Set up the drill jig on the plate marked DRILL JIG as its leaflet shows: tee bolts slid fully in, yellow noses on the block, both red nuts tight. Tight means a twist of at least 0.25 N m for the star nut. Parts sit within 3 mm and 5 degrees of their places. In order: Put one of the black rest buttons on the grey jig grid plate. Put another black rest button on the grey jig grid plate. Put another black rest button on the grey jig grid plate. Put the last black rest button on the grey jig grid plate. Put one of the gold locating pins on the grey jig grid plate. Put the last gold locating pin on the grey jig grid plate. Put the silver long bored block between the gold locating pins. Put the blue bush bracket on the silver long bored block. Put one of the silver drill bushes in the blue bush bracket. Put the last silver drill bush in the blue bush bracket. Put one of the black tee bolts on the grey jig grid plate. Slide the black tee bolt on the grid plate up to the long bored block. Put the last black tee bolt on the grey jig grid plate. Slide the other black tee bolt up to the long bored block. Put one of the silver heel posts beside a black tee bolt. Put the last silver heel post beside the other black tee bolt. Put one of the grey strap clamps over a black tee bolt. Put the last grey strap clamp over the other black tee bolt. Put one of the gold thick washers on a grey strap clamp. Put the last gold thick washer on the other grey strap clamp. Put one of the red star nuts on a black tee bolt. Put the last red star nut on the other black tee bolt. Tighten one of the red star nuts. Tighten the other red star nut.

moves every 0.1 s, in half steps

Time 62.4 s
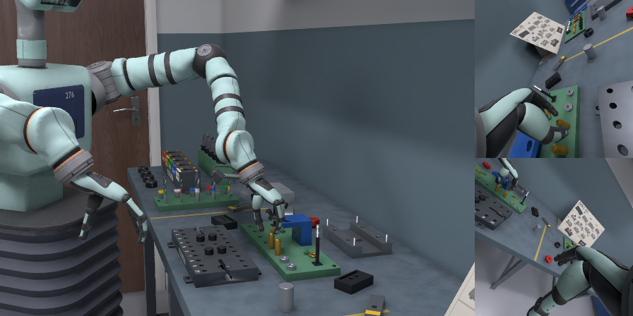C511 R447577473500600500600500490081t513490603i518589604m503590605e358506456 L518603557499600500414499551013t512479605i513442605m506464562e481511624

L526508507501496497500
L512504505
hold
hold
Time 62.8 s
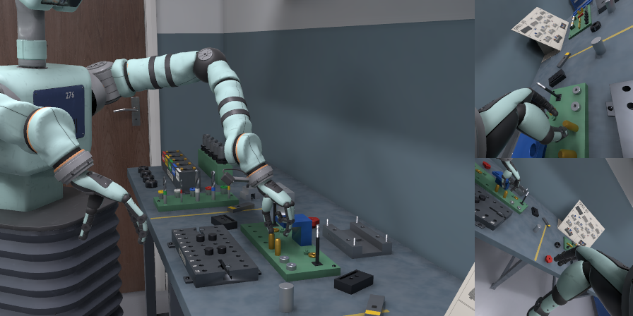C511 R447577473500600500600500490081t513490603i518589604m503590605e357506456 L522604558500600500413500549013t512479605i513442605m506464562e482513624

hold
hold
L496518502
L495536503
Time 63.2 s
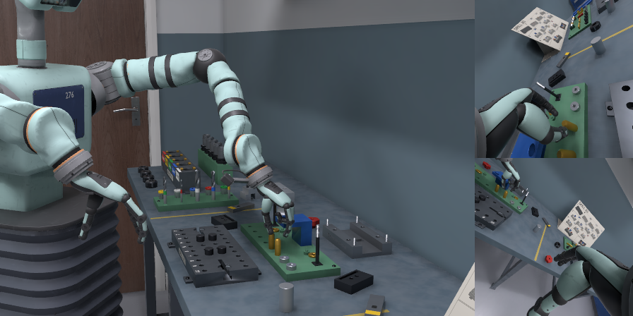C511 R447577473500600500600500490081t513490603i518589604m503590605e358506456 L522606558500600500413500549013t512479605i513442605m506464562e482515623

L497532504498500501500
L499520503
L497510504
hold
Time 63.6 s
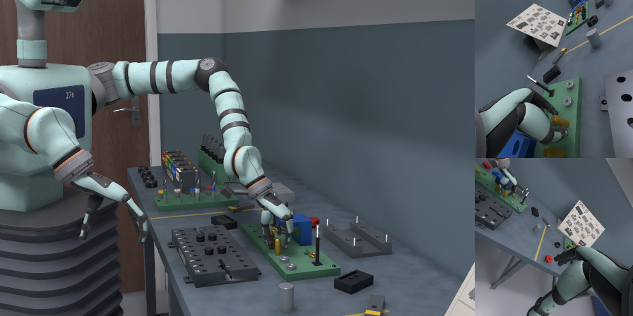C511 R447577473500600500600500490081t513490603i518589604m503590605e357506456 L522612558500600500413500549013t512479605i513442605m506464562e482520623

hold
hold
Lt500495500i500504500
hold
Lt500495500i500504500
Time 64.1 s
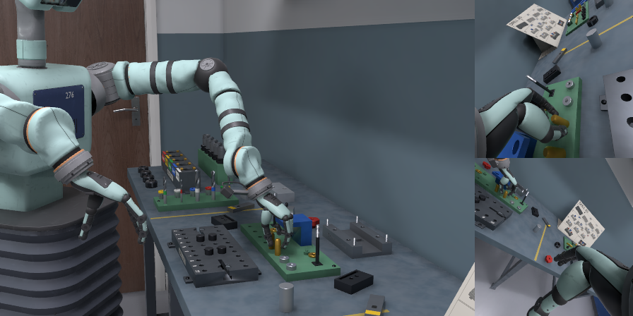C511 R447577473500600500600500490081t513490603i518589604m503590605e358506456 L522612558500600500413500549009t513476605i513445605m506464562e482520623

L499498503500502500500t500495500i500505500
Lt500495500
Lt500495500i501505500
Lt500498499i500503499
Lt501494498i501507498m500500499
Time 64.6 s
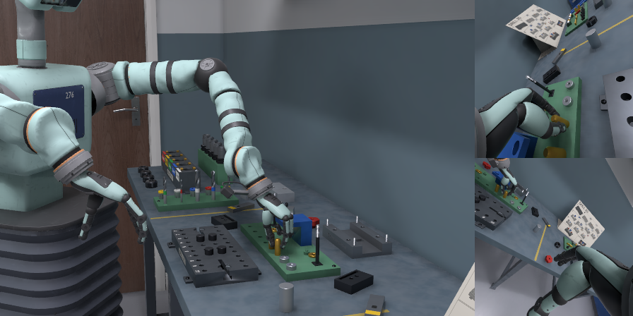C511 R447577473500600500600500490081t513490603i518589604m503590605e357506456 L522612558500600500413500550003t513472605i513448606m506464562e482520623

Lt501490496i502510496m500500497
Lt501489496i502510496
L498494501t501489496i502511496m500500497
L498484501m500500497
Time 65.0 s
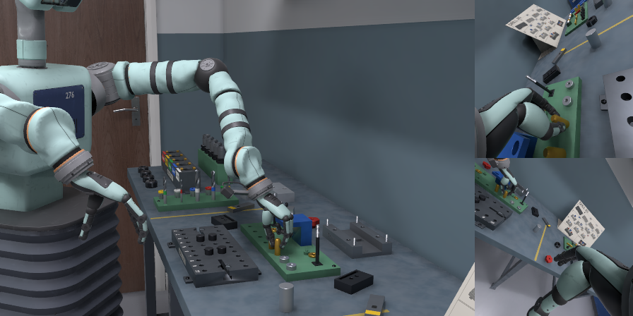C511 R447577473500600500600500490081t513490603i518589604m503590605e358506456 L522612558500600500413500550002t513471604i514449605m506463559e482520623

L497472504t501489497
L494462505500498500500m500500497e496466500
L487456505500496500500
L458458510500492500500
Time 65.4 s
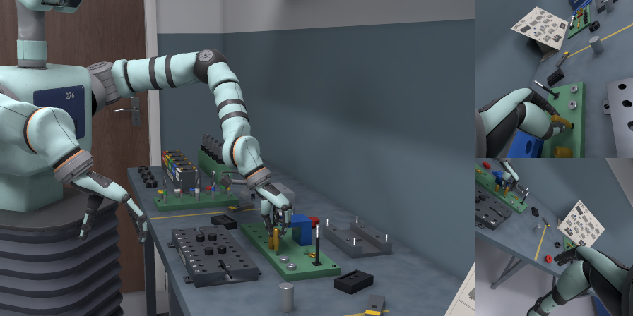C511 R447577473500600500600500490081t513490603i518589604m503590605e357506456 L521605558500600500413500549002t513471604i514449605m506463556e482513624

L428464517500488500500m500500498
L409476520500484500500
L401486522500484500500e492470497
L399490523503484501500m500499498e491474487
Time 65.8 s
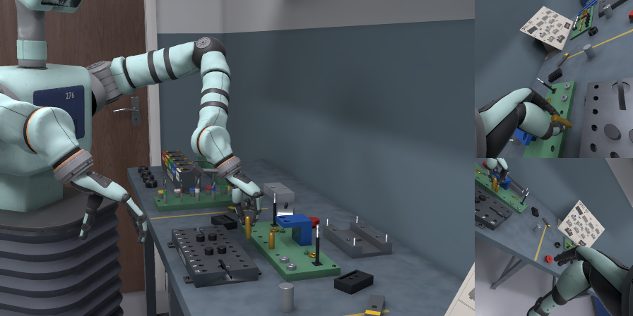C511 R447577473500600500600500490081t513490603i518589604m503590605e357506456 L503599562501600499408501539002t513471604i514449605m506463554e480505627

L399492523503482501500e491482478
L403500521501484502500e492494472
L415510519501488502500e492502463
L444524513501490502500e496514466
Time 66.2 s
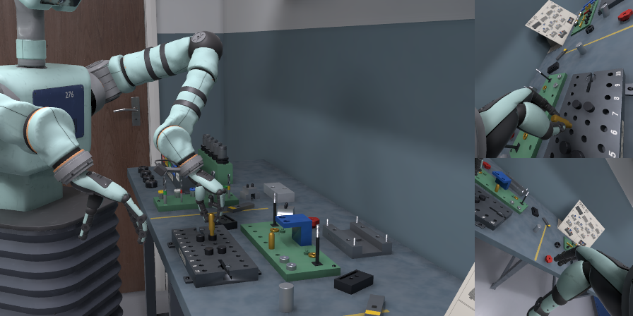C511 R447577473500600500600500490081t513490603i518589604m503590605e358505456 L482599566500600499404501528002t513471604i514449605m506462553e479503622

Re502504499 L473528509e506534486
L489518506e510532502
L499502503
L497502504500500500500
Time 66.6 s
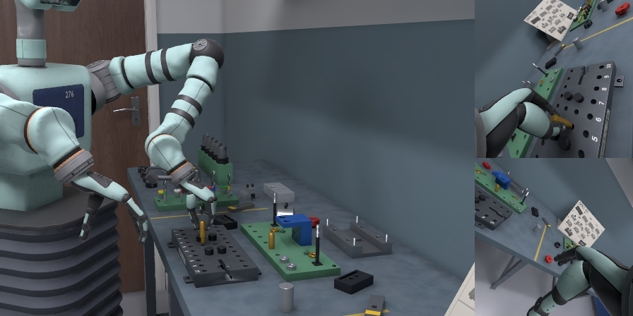C511 R447577473500600500600500490081t513490603i518589604m503590605e358506456 L479604567500600500403500526002t513471604i514449605m506462553e480508620

hold
hold
hold
L499500503
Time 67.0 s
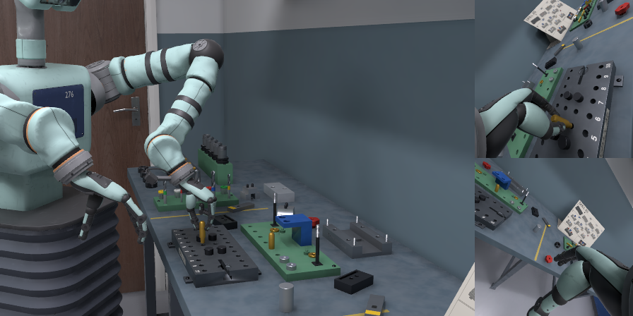C511 R447577473500600500600500490081t513490603i518589604m503590605e358506456 L479604567500600500403500526002t513471604i514449605m506462553e480508620

L499504503
L499506503
L499506503
L498506501
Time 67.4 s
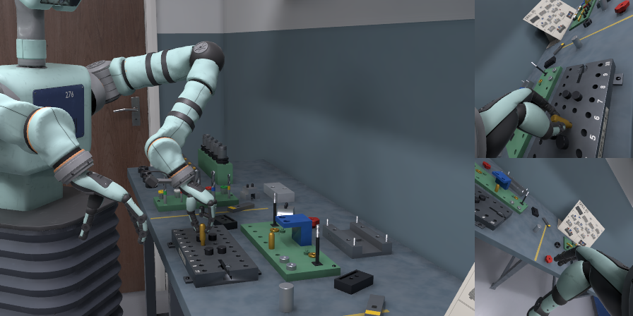C511 R447577473500600500600500490081t513490603i518589604m503590605e358506456 L479606567500600500403500526002t513471604i514449605m506462553e480510620

L498506501e505520506
L499506503e506524508
Re503500501 L499506503t502489496i501510497e505522509
L499506503e504520507
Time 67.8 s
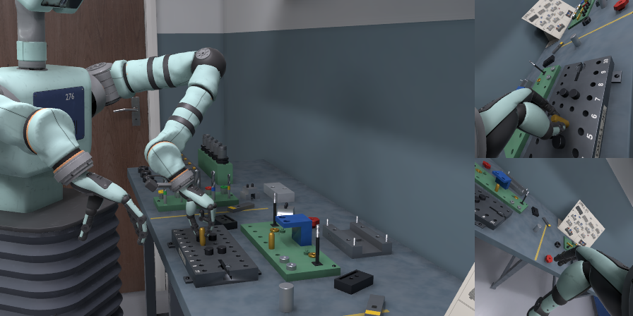C511 R447577473500600500600500490081t513490603i518589604m503590605e357506456 L479608566500600500403500526002t513471604i513449605m506462553e481514621

L499504503
hold
hold
hold
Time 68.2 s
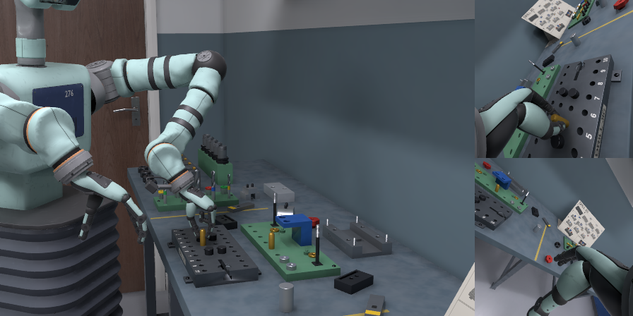C511 R447577473500600500600500490081t513490603i518589604m503590605e358505456 L479609567500600500403500526002t514470604i513448605m506462553e481515622

hold
L499498503500498500500t501495499i501506499
Lt500499500i500500501
Lt500501500i500499500
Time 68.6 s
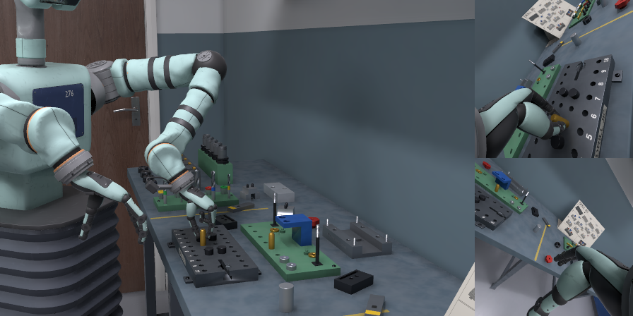C511 R447577473500600500600500490081t513490603i518589604m503590605e358505456 L479609567500600500403500525003t514471604i513448606m506462553e481515621

Lt500501499i500498499
Lt500502500i500498499
Lt500503500i500497500
Lt500504500i500497500
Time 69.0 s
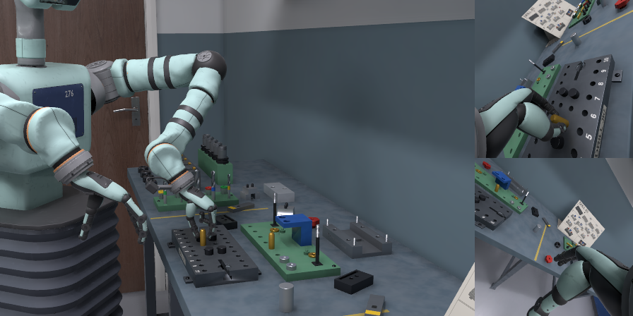C511 R447577473500600500600500490081t513490603i518589604m503590605e358505456 L479609567500600500403500525006t513473604i513445605m506462553e481515621

Lt500504500m500501502
L499494503500502500500t500504500m500500505
L499474503500504500500i500499500m499500506
L505454502500510500500t500502500m499500505
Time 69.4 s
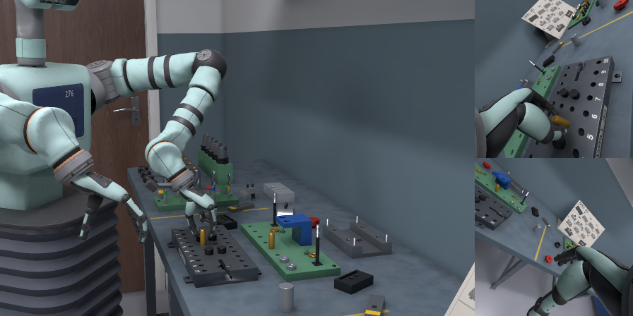C511 R447577473500600500600500490081t513490603i518589604m503590605e358505456 L479607566500600500404500526012t513477604i513443605m506463557e481513622

L534450505500530500500m500501504
L564456505500548500500m500501503
L585470508500560500500m500500503e500480579
L599484507498568501500e496482563
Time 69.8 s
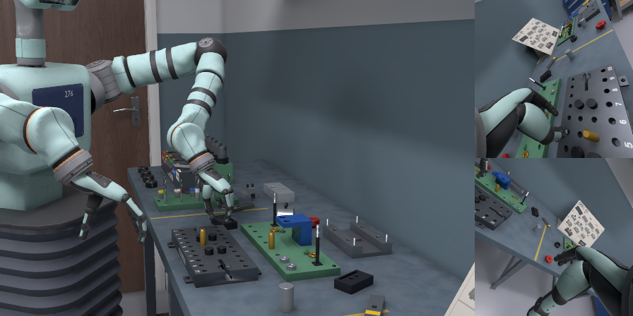C511 R447577473500600500600500490081t513490603i518589604m503590605e358505456 L491598567500600501417499556012t513478604i513442605m505464561e482507637

L601490508498572501500e492474524
L596494507498572501500
L592502504497564499500
L584510501496554497500e491502410
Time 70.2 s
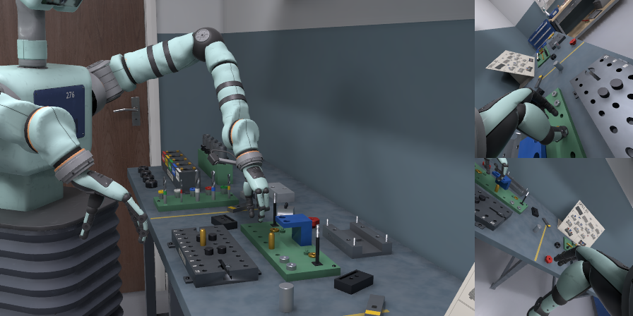C511 R447577474500600500600500490081t513490603i518589604m503590605e358505456 L513599568499600500457499590013t513478604i513442605m505463562e479499630

L547520500499536498500e507538462
L514532506500518500500e513544500
L502520508e509528504
Le504512500
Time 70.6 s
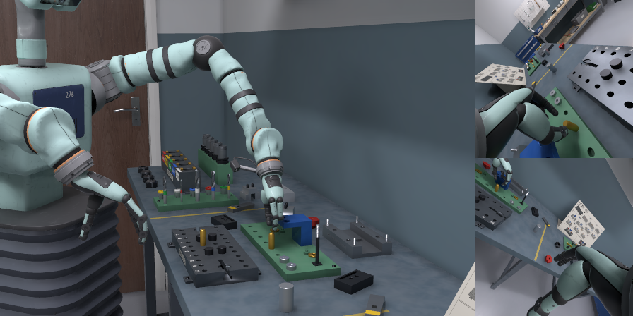C511 R447577473500600500600500490081t513490603i518589604m503590605e358505456 L520604568500600500474500596013t513478604i513442605m505463562e480506626

L496498502500500500500
hold
hold
hold
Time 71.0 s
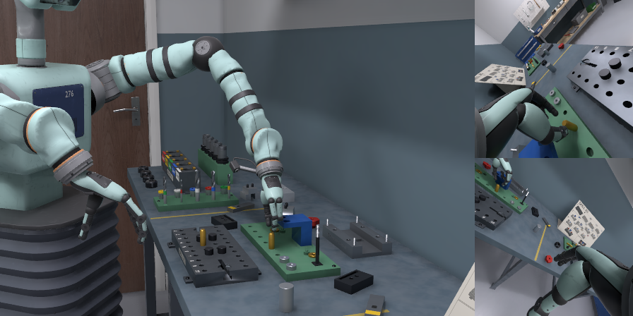C511 R447577473500600500600500490081t513490603i518589604m503590605e358505456 L519604568500600500474500597013t513478604i513442605m505463562e480506625

L499496503
L499506503
L499526503
L497534504
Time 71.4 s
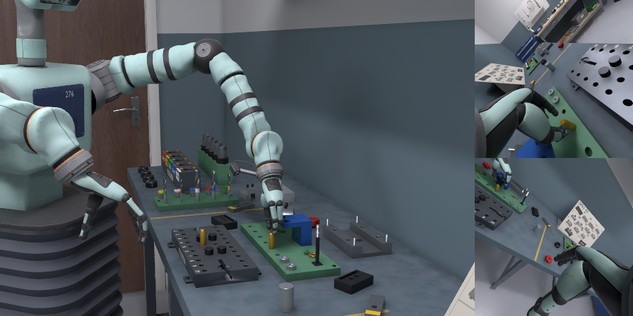C511 R447577473500600500600500490081t513490603i518589604m503590605e358505456 L519607568500600500474500596013t513478604i513442605m505463562e481509625

L498528501
L498518501
hold
hold
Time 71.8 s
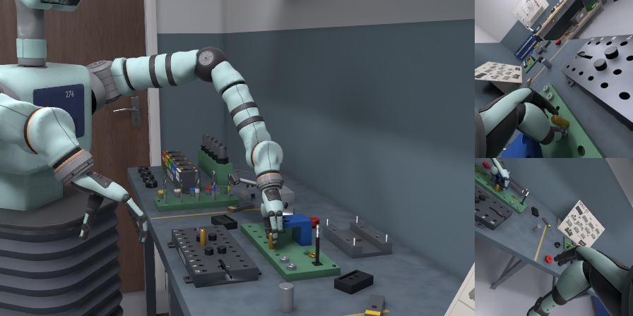C511 R447577473500600500600500490081t513490603i518589604m503590605e358505456 L519612568500600500474500596013t513478604i513442605m505463562e482513625

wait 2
Lt500498500i500503500
Lt499496500i500505500
Li500505500
Lt499497500i500505500
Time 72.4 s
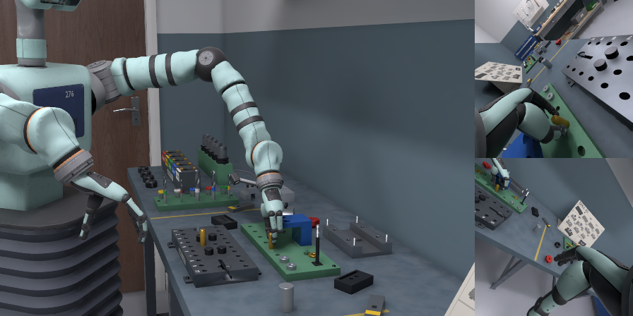C511 R447577473500600500600500490081t513490603i518589604m503590605e358505456 L519612568500600500474500596008t513475604i513446605m505463562e482513625

Lt500497500i500505500
Lt500497500i500505500
Lt500497501i500501500
Lt501498499i501504498
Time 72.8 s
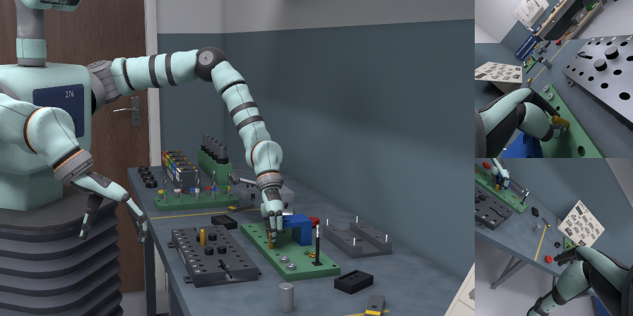C511 R447577473500600500600500490081t513490603i518589604m503590605e358505456 L519612568500600500474500596005t512473605i513449606m505463562e482513625

Lt501494498i502508497m500500498
Lt501490496i502512496m500500497
L499494503i501510497
L499484503t501490497m500500497
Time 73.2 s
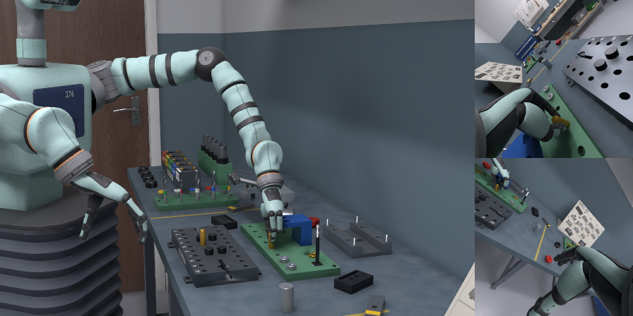C511 R447577473500600500600500490081t513490603i518589604m503590605e358505456 L519612568500600500474500596003t513473604i513451605m505463560e482513625

L497472504500498500500
L495464503500490500500m500500497
L489460501500476500500
L476462497500456500500
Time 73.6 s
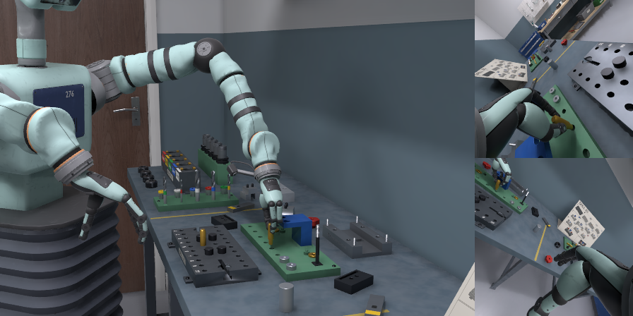C511 R447577473500600500600500490081t513490603i518589604m503590605e358505456 L519605568500600500465500594003t513473604i513451605m505463557e481506627

L458466493500440500500m500500498
L446476492500432500500e502498535
L444484493500430500500
L448488491500430500500m500500498
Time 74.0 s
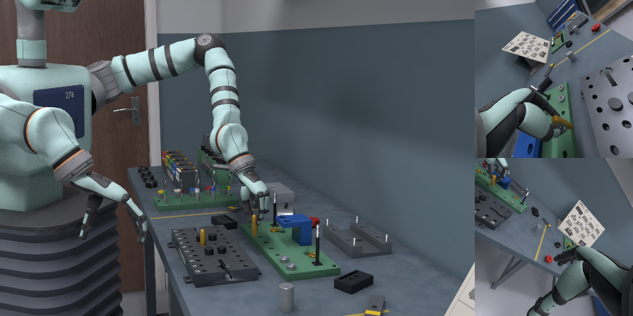C511 R447577473500600500600500490081t513490603i518589604m503590605e358506456 L508600566500600500424500565003t513473604i513451605m505463555e481504634

L447490489502432499500
L445494490502432499500e486490426
L445496490502430499500
L444500488502430499500
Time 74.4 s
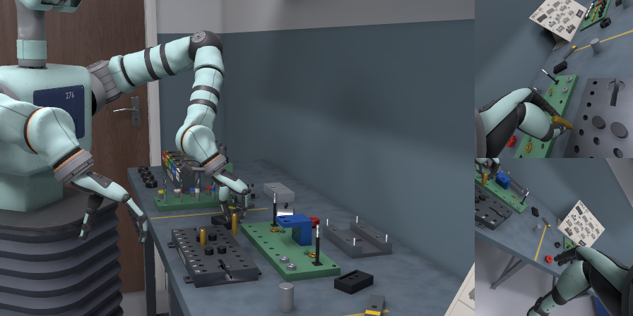C511 R447577473500600500600500490081t513490603i518589604m503590605e358506456 L496599563500600499401500517003t513473604i513451605m505463554e478502621

L447510489502434499500
L463522494502446499500
L481528498502462499500
L492518502500480500500
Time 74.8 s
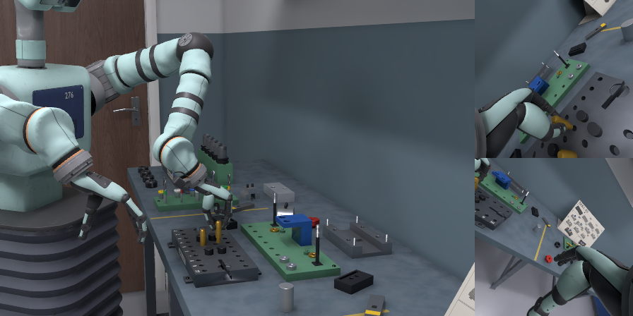C511 R447577473500600500600500490081t513490603i518589604m503590605e358506456 L488603561500600500403500476003t513473604i513451605m505463554e473505605

L499504503500494500500
hold
hold
L501498502
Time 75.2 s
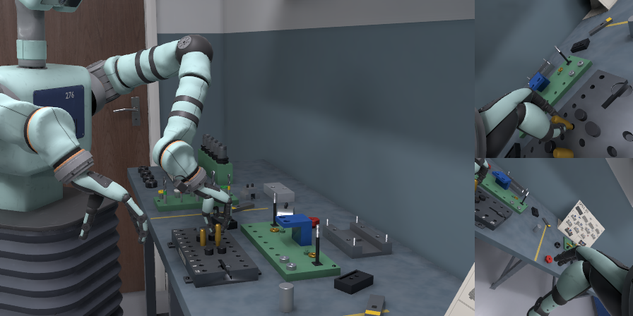C511 R447577473500600500600500490081t513490603i518589604m503590605e358506456 L488604561500600500404500473003t513473604i513451605m505463554e473505604

L504500503
L502500504
hold
L500498504
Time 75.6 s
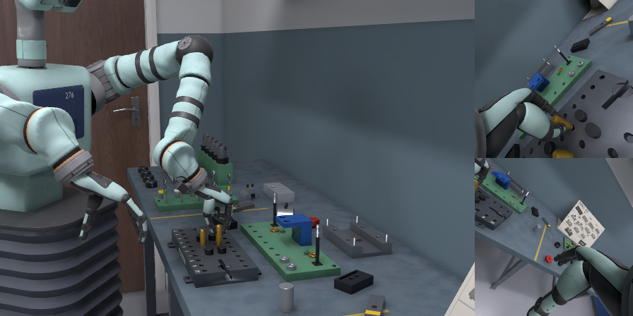C511 R447577473500600500600500490081t513490603i518589604m503590605e358506456 L489604561500600500404500474003t513473604i513451605m505463554e473506605

hold
hold
L496502502
L496506502
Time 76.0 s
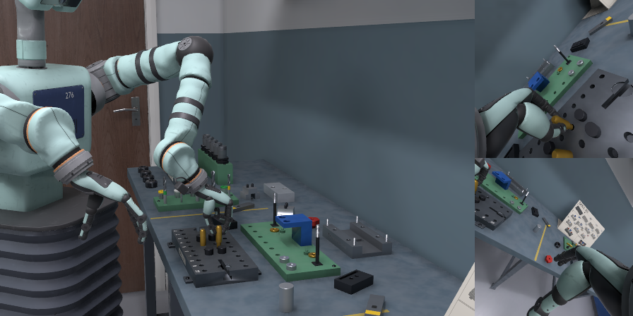C511 R447577473500600500600500490081t513490603i518589604m503590605e358506456 L489605562500600500404500474003t513473604i513451605m505463554e473506605

L499506503
L499506503
L499508503
L499508503
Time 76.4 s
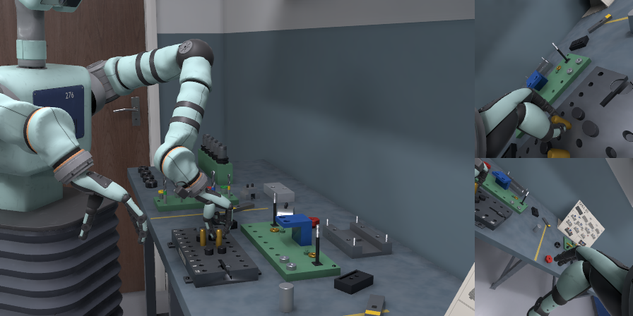C511 R447577473500600500600500490081t513490603i518589604m503590605e358506456 L489608562500600500404500474003t513473604i513451605m505463554e474508604

L496506502
L496506502
hold
hold
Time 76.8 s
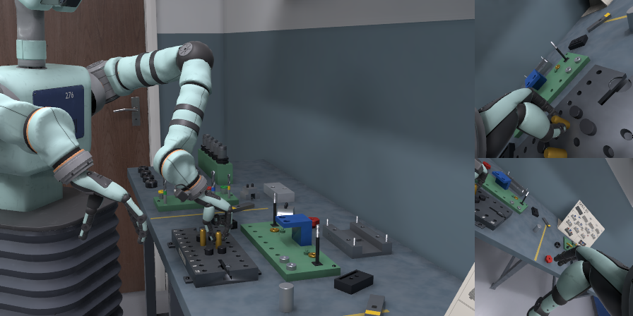C511 R447577473500600500600500490081t513490603i518589604m503590605e358506456 L489609561500600500404500474003t513473604i513451605m505463554e474509603

Lt500492498i501507498m500499499
Lt500497499i500503499m500500499
Lt500501500i500499500m500501500
Lt500501500i500499500m500501501
Lt500502500i500498500
Lt500502500i500498500
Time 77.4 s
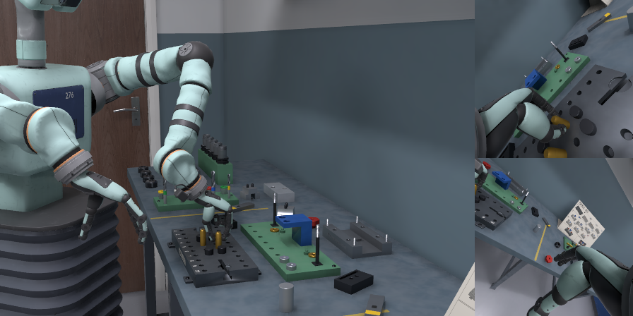C511 R447577473500600500600500490081t513490603i518589604m503590605e358506456 L489609562500600500404500474006t513475604i513449605m505463554e474509603

L499498503t500504500i499496500
Li499495500m500500501
Lt500501500i500496500m500500503
L499492503
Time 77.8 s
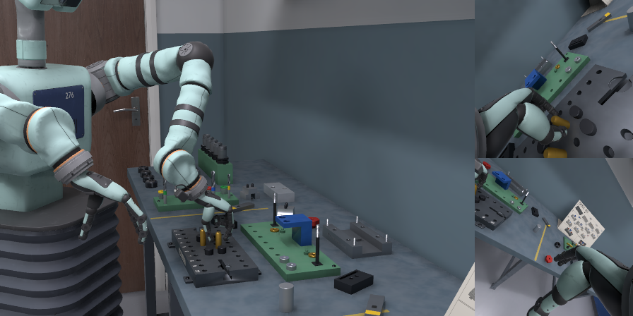C511 R447577473500600500600500490081t513490603i518589604m503590605e358506456 L489609562500600500404500474011t513478604i513444605m505463556e474509603

L499478503i500499500m500500506
L497466504
L497466504m500500504
L499474503t500501500
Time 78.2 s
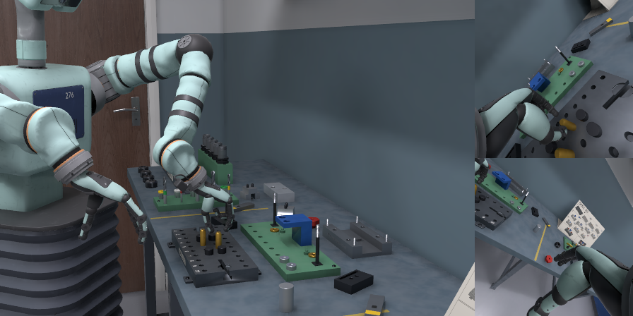C511 R447577473500600500600500490081t513490603i518589604m503590605e358506456 L488603562500600500404500474011t513477604i513443605m506464561e473505605

Lm500500502
L499494503
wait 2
Li500499500
Lt500506501i500492501m499499506
Lt500516502i502482502m498493524
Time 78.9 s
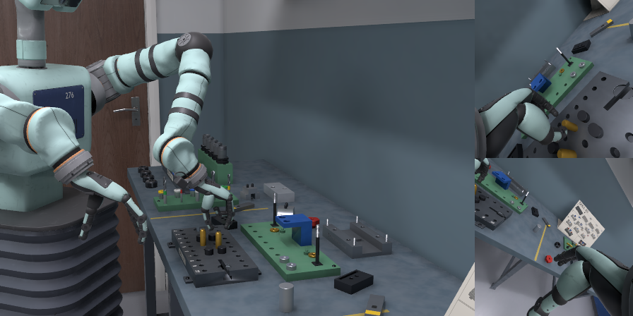C511 R447577473500600500600500490081t513490603i518589604m503590605e358506456 L489602562500600500404500474014t513479604i513441606m505464564e473504605

Lt500525501i505475500m498471539
Lt500526498i505479498m499453534
Lt500518497i506485497m501455518
Lm503474504
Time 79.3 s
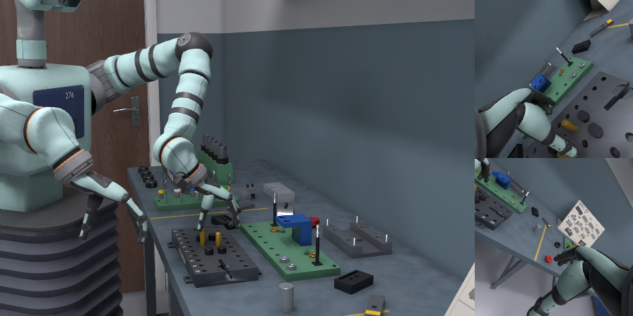C511 R447577473500600500600500490081t513490603i518589604m503590605e358506456 L489602562500600500404500474075t512507604i518415605m504423605e473504605

Li502496499m502488500
hold
L498488501t500496501i500507501m500505500
L498464501i500505501m500505500
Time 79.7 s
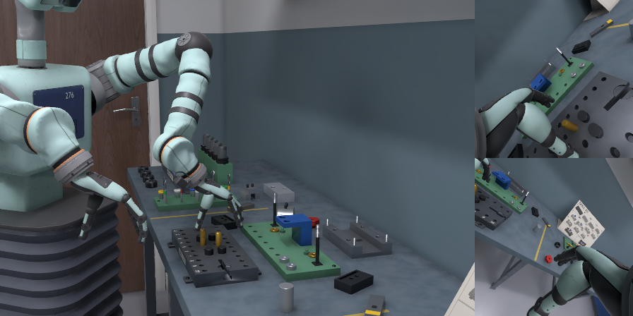C511 R447577473500600500600500490081t513490603i518589604m503590605e358506456 L488601562500600500404500474081t512509604i520413605m505412605e473503605

L502442508t500494501i500505500m500505500
L506424524t500495501i500503500m500499500
L513426547t500495501m500502500
L524456577t500500499m500501500
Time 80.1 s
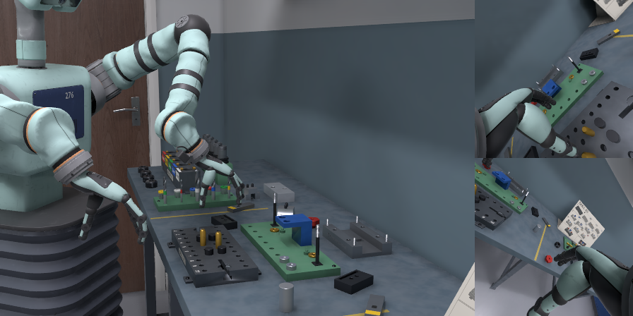C511 R447577473500600500600500490081t513490603i518589604m503590605e358506456 L490587567500600500403500474073t513503605i520419605m505416605e472492614

L531484599t500501500m500501500
L533496607t500496500i500503500m500502500
L533498607t500498500i500501500m500503500e513504604
L532498605t500496500i500501500m500502500e513526624
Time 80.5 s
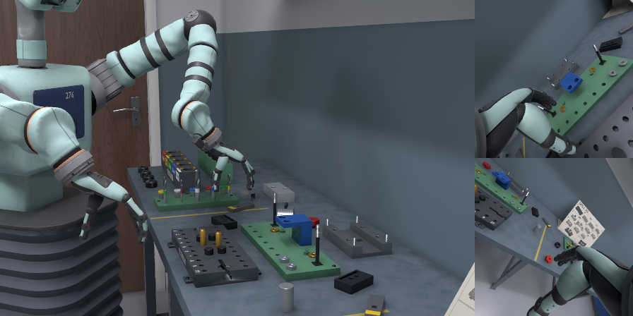C511 R447577473500600500600500490081t513490603i518589604m503590605e358505456 L498585589500600500403500474068t513500605i520421605m505419605e475490636

L533498607t500501500e505540635
L533500607m500501500e490544638
L533498607e474534624
L533498607
